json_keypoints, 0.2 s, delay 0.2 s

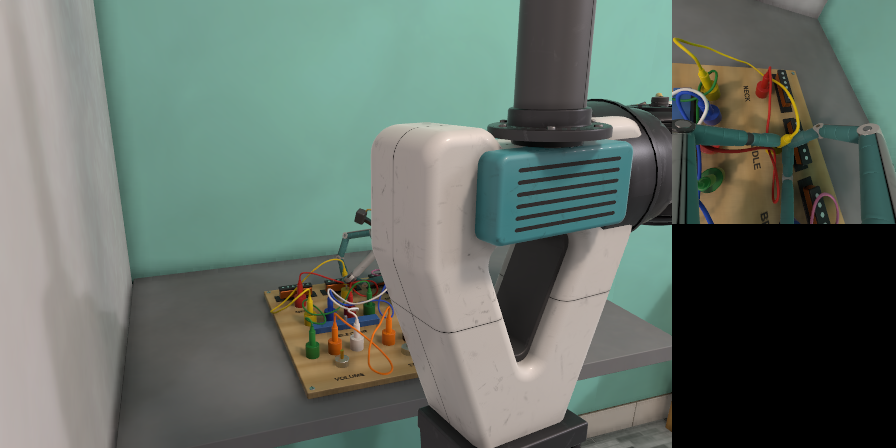R 619 -123 35, 48 47 -75, 70 -71 0, 5, tips 0 -10 164, 6 7 166, -2 7 167. Base. Camera -316 320 516, 86 -40 -31, -43 -90 -1
{"arm": {"points": [562.3, -179.0, 124.9, 610.5, -114.1, 35.4, 628.2, -132.0, 35.5], "thumb": [0.0, -10.3, 164.0], "index": [6.4, 6.8, 166.3], "middle": [-2.0, 7.0, 166.6]}, "base": [0.0, 0.0, 0.000]}

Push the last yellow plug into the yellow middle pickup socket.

{"arm": {"points": [560.1, -181.5, 122.6, 606.1, -119.0, 30.2, 623.1, -136.2, 30.3], "thumb": [0.0, 3.7, 157.0], "index": [-8.9, -4.5, 155.7], "middle": [9.8, -6.1, 154.4]}, "base": [-0.1, 0.0, 0.000]}
